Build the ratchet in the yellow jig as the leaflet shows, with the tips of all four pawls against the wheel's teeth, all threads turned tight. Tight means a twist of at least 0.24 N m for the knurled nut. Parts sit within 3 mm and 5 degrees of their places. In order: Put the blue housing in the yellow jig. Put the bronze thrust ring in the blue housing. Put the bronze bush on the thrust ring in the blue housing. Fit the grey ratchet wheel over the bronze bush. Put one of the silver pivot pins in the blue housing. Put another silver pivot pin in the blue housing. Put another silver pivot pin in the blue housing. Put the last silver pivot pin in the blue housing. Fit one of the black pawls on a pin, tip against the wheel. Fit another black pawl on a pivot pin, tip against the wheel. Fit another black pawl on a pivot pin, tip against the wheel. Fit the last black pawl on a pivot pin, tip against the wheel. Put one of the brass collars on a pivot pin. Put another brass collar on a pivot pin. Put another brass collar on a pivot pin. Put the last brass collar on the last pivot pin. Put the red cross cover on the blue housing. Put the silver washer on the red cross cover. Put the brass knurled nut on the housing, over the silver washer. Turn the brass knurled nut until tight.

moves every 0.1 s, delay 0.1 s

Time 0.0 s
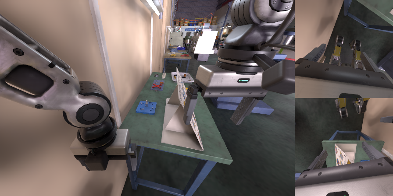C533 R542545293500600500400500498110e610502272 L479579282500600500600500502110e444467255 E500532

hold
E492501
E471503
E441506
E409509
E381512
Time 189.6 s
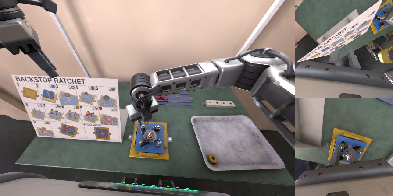C551 R499603301500600500590500544028e570536303 L432545310500600500564500423030e382508261 E504550

R519494542500510500504e516493497
R521498545500511500500e511493498
R521500545500510500504e509497498
R521500546500510500500
R521500546500511500504
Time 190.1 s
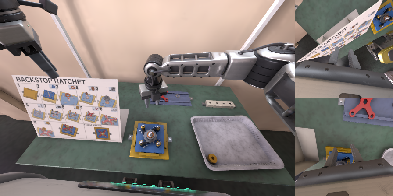C551 R510601324500600499596500527041e576534301 L432546310500600500564500423030e382508261 E504550

R521502545501511500500
R520505544501510500504
R520510542500510500500
R517518537500510500504
R513528530501509500500
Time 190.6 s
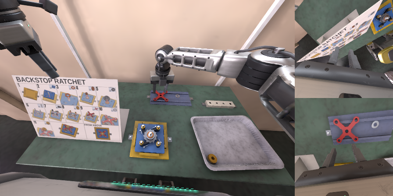C551 R521604348500600499600500507054e575536302 L432546310500600500564501423030e382508261 E504550

R509532520501508499500
R505528510501506499500
R501518504501504500500
R500508501
hold
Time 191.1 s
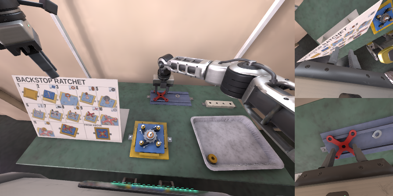C551 R524617356500600499600500495053e568544302 L432546310500600500564500423030e382508261 E504550

hold
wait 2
R500505500
R500510500
R499512499
R499509500
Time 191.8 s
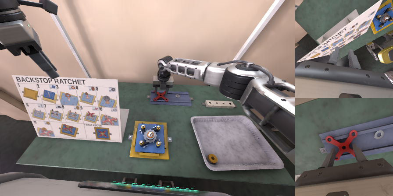C551 R524620356500600500600500495053e567545301 L432546310500600500564500423030e382508261 E504550

R500506500
hold
hold
R500499500500500500460
R500499500500500500460
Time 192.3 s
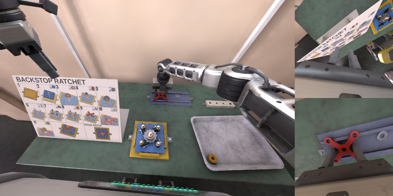C551 R524622356500600500600500495053e566547301 L432546310500600500564500423030e382508261 E504550

R500500500500500500460
R500500500500500500490
R500500500500500500490
R500500500500500500490
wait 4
R500485499
R499471497
R497463488
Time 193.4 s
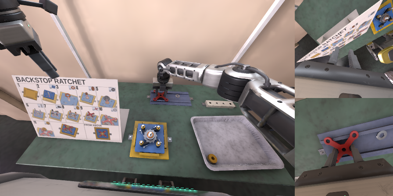C551 R524620355500600500600500495041e567546301 L432546310500600500564500423030e382508261 E504550

R493464475
R490471463
R488481455
R487490451
R486496449
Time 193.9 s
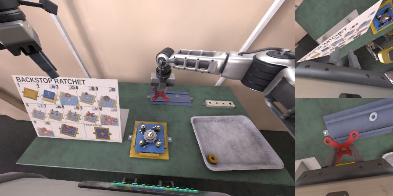C551 R520604341500600500600500495041e579536301 L432546310500600500564500423030e382508261 E504550

R485499448
R485500448
R486501448
R486501449e494498502
R486501449
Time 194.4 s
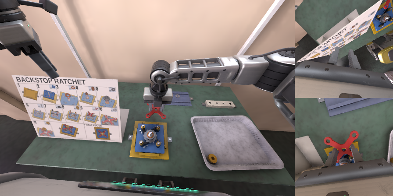C551 R513603312500600500600500495041e583535300 L432546310500600500564500423030e382508261 E504550

R486501451
R490504460
R493506473
R496505486
hold
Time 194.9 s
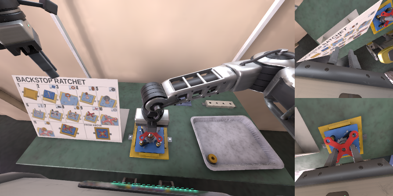C551 R507604290500600500600500495041e577537301 L432546310500600500564500423030e382508261 E504550

hold
hold
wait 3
R500501501
R500503501
R500505501
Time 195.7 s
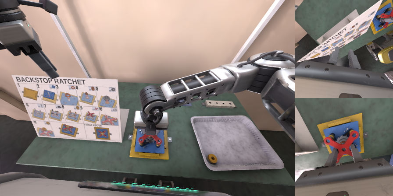C551 R506605288500600500600500495041e576538301 L432546310500600500564500423030e382508261 E504550

R500505500
R500505500
R500505500
R500506500
R500506500
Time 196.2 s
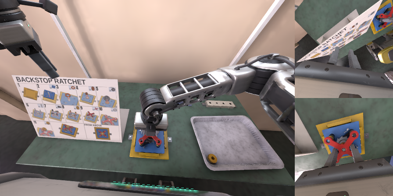C551 R506608289500600500600500495041e576539301 L432546310500600500564500423030e382508261 E504550

R500505500
R500505500
R500505500
R500505500
R500504500
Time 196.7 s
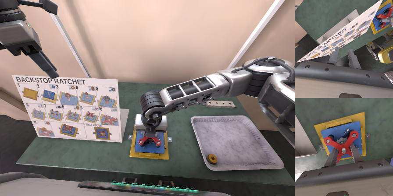C551 R506611288500600500600500495041e576541301 L432546310500600500564500423030e382508261 E504550

hold
hold
R500500500500500500510
hold
hold
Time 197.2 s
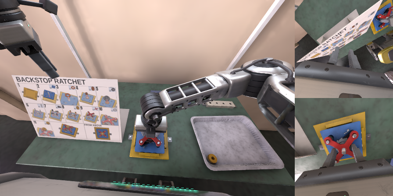C551 R506612288500600500600500495052e576541301 L432546310500600500564500423030e382508261 E504550

hold
R500498500
R500487500
R502477503
R509477514
R518483526500500500497
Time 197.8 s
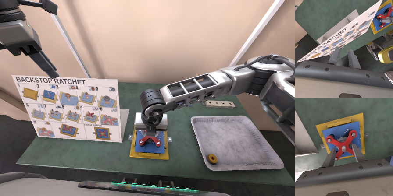C551 R507607289500600500600500495051e577539301 L432546310500600500564500423030e382508261 E504550

R525490536
R529495542
R530498544
R530500544
R530500544
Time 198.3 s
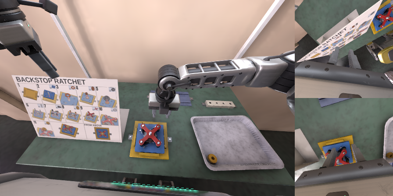C551 R520601309500600500600500495048e590534297 L432546310500600500564500423030e382508261 E504550

R530500545500500500497e510496495
R530500545e506496497
R531500544
R531501544
R530503543501500500497
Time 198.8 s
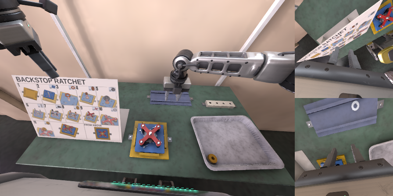C551 R536601333500600499600500495045e595533294 L432546310500600500564500423030e382508261 E504550

R528510542
R526518539
R520530531
R514537522
R508536512
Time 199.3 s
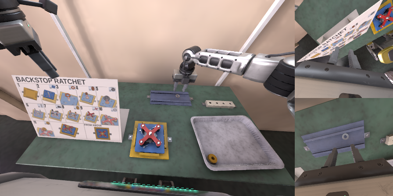C551 R551609355499600499600501495042e590538296 L432546310500600500564501423030e382508261 E504550

R503528505501500499497
R500515501
hold
hold
R500500500
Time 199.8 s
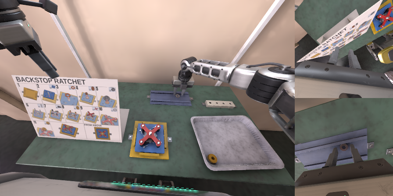C551 R553621358500600500600500495039e585544297 L432546310500600500564500423030e382508261 E504550

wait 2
R499508499
R499514498
R500511498
R500504499
R500502500500500500461
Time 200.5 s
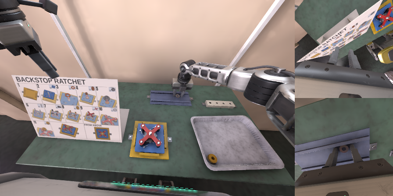C551 R553624358500600500600500495039e585546297 L432546310500600500564500423030e382508261 E504550

hold
hold
R500502499
hold
hold
R500488499499499500500
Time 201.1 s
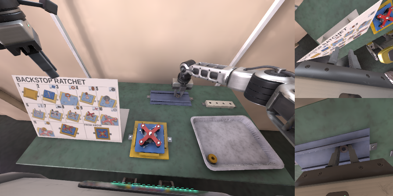C551 R552624358500600500600500495027e585546297 L432546310500600500564500423030e382508261 E504550

R499473498499496500500
R495462494500491500500
R490461486500485500500
R484468476500482500500
R478477468500482500500
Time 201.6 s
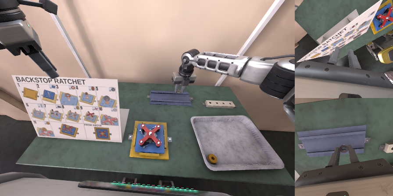C551 R550608353500600501599500512027e590539296 L432546310500600500564500423030e382508261 E504550

R474486463499482500500
R473493461499482501500e507492497
R473498460499481501500
R472500459499481500500
R472500460500482500500
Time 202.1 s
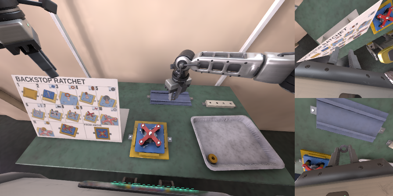C551 R536603332500600500589500546027e595533294 L432546310500600500564500423030e382508261 E504550

R472500461500482500500
R472500460500482500500
R472500460499481500500
R472500460499481500500
R472501460500482500500
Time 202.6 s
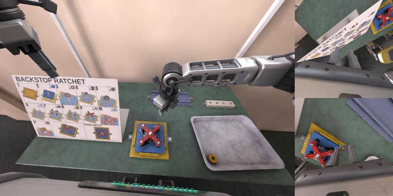C551 R520603310500600500568500574027e591533296 L432546310500600500564500423030e382508261 E504550

R473501460500482500500
R474501462500482500500
R478502469499485501500e477500507
R484504477499489501500
R492503488
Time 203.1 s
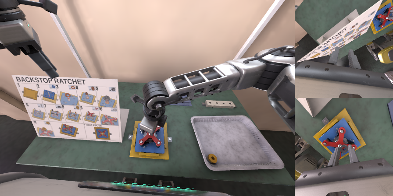C551 R507604290500600500542500591027e579535301 L432546310500600500564501423030e382508261 E504550

hold
R500499501500500500500
hold
R500500500
hold
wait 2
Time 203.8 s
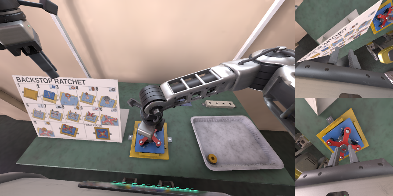C551 R506605288500600500539500592027e576535301 L432546310500600500564500423030e382508261 E504550

R500501500
R500503500
R500505500
R500505500
R500505500
R500505500
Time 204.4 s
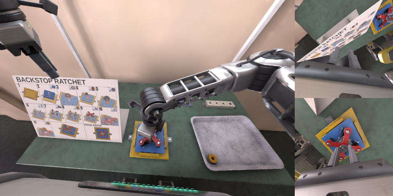C551 R506607288500600500539500592027e576536301 L432546310500600500564500423030e382508261 E504550

R500505500
R500506500
R500505500
R500505500
hold
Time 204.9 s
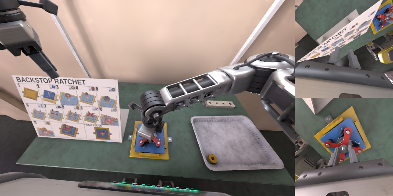C551 R506609288500600500539500592027e576538301 L432546310500600500564500423030e382508261 E504550

R500502500
hold
hold
R500500501
R500500501500500500510
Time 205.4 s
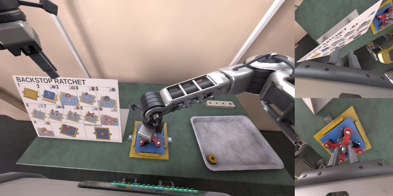C551 R506610288500600500539500592027e576539301 L432546310500600500564500423030e382508261 E504550

hold
R500500500
hold
R501494500500499500500
R501482500500497500500
R507478503500493500500
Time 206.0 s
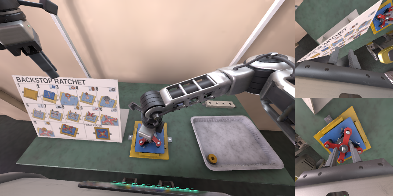C551 R506609288500600500538500592037e576538301 L432546310500600500564500423030e382508261 E504550

R519484507500487499500
R527491511500483499500
R530496512500481500500
R531499511500481500500
R532500510500481500500
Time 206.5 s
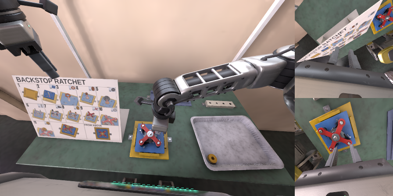C551 R517602293500600500515500599037e587532298 L432546310500600500564500423030e382508261 E504550

R532500508500481500500
R533500505500480500500
R533500502500480499500
R533500500500481499500
R533500498500481500500
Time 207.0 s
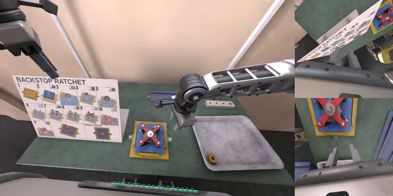C551 R534602297500600500478500598037e604529289 L432546310500600500564500423030e382508261 E504550

R533500496500481500500
R533500494500481500500
R532500493500480499500e522495472
R532502493500480499503e522495470
R532504493499481500500
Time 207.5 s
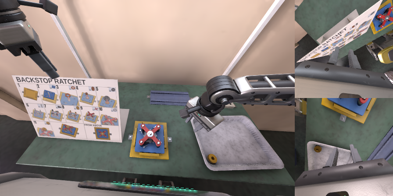C551 R552601294500600501445499583037e619527274 L432546310500600500564500423030e382508261 E504550

R527506493499483500500
R518509495500487499500
R510509497500492499503
R504504499500496500500
hold
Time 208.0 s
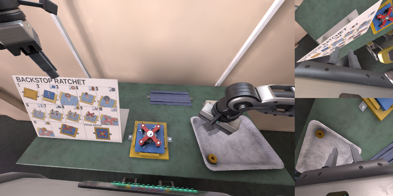C551 R565605292500600500424500565040e627528261 L432546310500600500564500423030e382508261 E504550

hold
hold
hold
B496500495
B485500481
R501500499 B473501464
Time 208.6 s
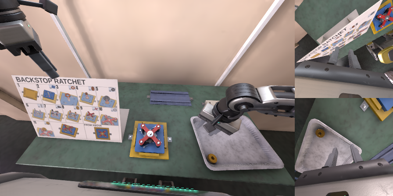C551 R565605291500600500423500564040e627528261 L432546310500600500564500423030e382508260 E504550

L501498497 B466501455
L501499499 B469501460
B480501475
L499501502
L498501502
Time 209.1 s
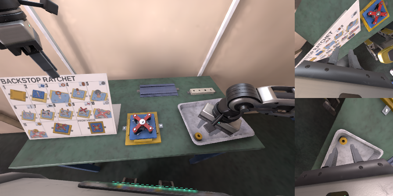C551 R565605292500600501423499564040e627529262 L432546310499600501564501423030e382508262 E504550

hold
R500500500
hold
hold
hold
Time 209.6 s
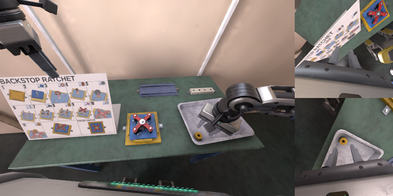C551 R565605292500600500424500564040e627528261 L432546310500600500564500423030e382508261 E504550

R500513500
R500525500
R500528500
R500523500
R500514500
